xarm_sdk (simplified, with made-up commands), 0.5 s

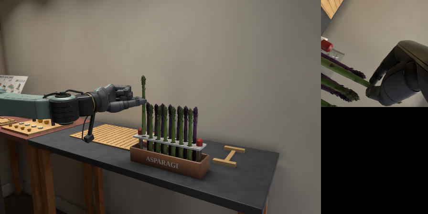R 159 -470 228, 21 -98 -1, 97 21 12, 0, tips 19 45 149, 21 70 150, 8 53 78, -14 51 69. Base. Camera -639 -500 354, 98 -5 -18, -5 -100 0
arm.set_servo_cartesian([158.8, -469.6, 227.6, 93.8, 83.0, 15.9])
arm.set_gripper_position(0)
arm.move_thumb(19.4, 45.0, 148.7)
arm.move_index(21.4, 70.1, 150.2)
arm.move_middle(8.1, 53.5, 77.8)
arm.move_ring(-13.7, 50.7, 69.0)
base.move(0.0, 0.0, 0.0)

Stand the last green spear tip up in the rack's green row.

arm.set_servo_cartesian([158.5, -470.1, 214.4, 94.2, 83.0, 16.3])
arm.set_gripper_position(1)
arm.move_thumb(20.1, 51.3, 146.7)
arm.move_index(22.2, 63.4, 147.7)
arm.move_middle(8.1, 53.5, 77.6)
arm.move_ring(-13.7, 50.8, 69.0)
base.move(0.0, 0.1, 0.0)
